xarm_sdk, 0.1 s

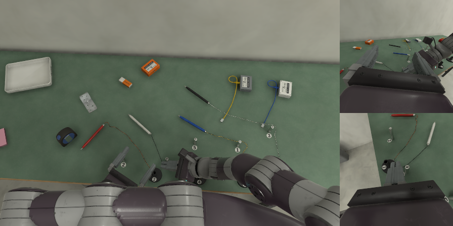R 231 293 908, -7 81 -58, 100 9 0, 2. L 192 367 1035, 97 -23 -7, -23 -97 -6, 94. Camera -10 176 1922, 40 15 -90, 33 -94 -2
right.set_servo_cartesian([230.5, 293.4, 908.3, -179.7, -54.8, 94.6])
right.set_gripper_position(18)
left.set_servo_cartesian([191.6, 367.4, 1035.4, -137.1, -84.6, -56.1])
left.set_gripper_position(850)

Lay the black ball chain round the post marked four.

right.set_servo_cartesian([230.3, 293.2, 882.8, -179.8, -54.8, 94.6])
right.set_gripper_position(52)
left.set_servo_cartesian([191.7, 367.3, 1035.4, -136.8, -84.5, -56.4])
